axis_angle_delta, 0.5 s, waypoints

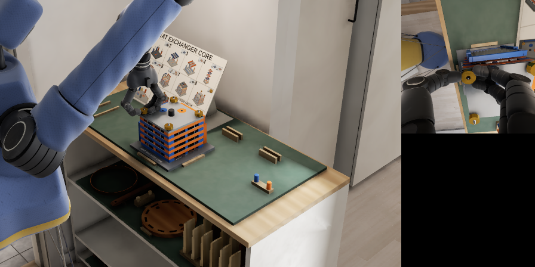R 535 140 158, 0 1 -100, 100 7 0, 19, tips 0 -23 158, 15 18 160, -15 18 160. Camera -184 -1652 1247, 40 75 -52, 89 -46 0

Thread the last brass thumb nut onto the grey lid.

position: 0.0 0.1 0.0; rotation: 0.00 0.00 -1.00 51.8; gripper: 0.4; thumb: 0.0 0.7 -0.2; index: 0.0 -0.5 -0.2; middle: 0.0 -0.6 -0.3
